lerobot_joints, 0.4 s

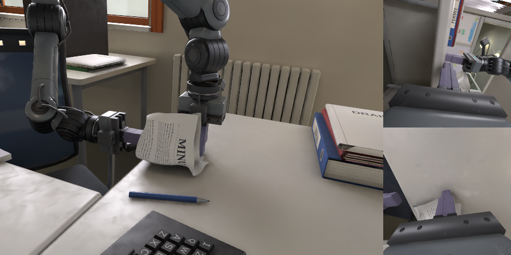R joints 67 -16 -123 27 -57 11 -121, 532 26 13, 1 2 -100, 100 -10 1, 0. L joints -2 2 -63 50 66 22 -53, 408 54 8, 100 -8 1, -1 -1 100, 0. Torso joints 470. Base. Camera 599 -557 291, -14 92 -36, 98 18 7
{"right_j1.pos": 66.6, "right_j2.pos": -16.5, "right_j3.pos": -123.3, "right_j4.pos": 26.9, "right_j5.pos": -56.5, "right_j6.pos": 11.2, "right_j7.pos": -121.0, "right_grip.pos": 0, "left_j1.pos": -1.9, "left_j2.pos": 1.8, "left_j3.pos": -63.0, "left_j4.pos": 50.2, "left_j5.pos": 66.1, "left_j6.pos": 21.6, "left_j7.pos": -52.9, "left_grip.pos": 0, "t1.pos": 470.0, "forward.pos": 0.0, "left.pos": 0.0, "turn_left.pos": 0.0}

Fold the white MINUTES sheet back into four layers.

{"right_j1.pos": 68.4, "right_j2.pos": -15.4, "right_j3.pos": -121.8, "right_j4.pos": 30.5, "right_j5.pos": -58.2, "right_j6.pos": 9.4, "right_j7.pos": -119.9, "right_grip.pos": 0, "left_j1.pos": -1.8, "left_j2.pos": 1.8, "left_j3.pos": -63.0, "left_j4.pos": 50.3, "left_j5.pos": 66.1, "left_j6.pos": 21.5, "left_j7.pos": -52.9, "left_grip.pos": 0, "t1.pos": 469.9, "forward.pos": -0.1, "left.pos": -0.1, "turn_left.pos": 0.0}
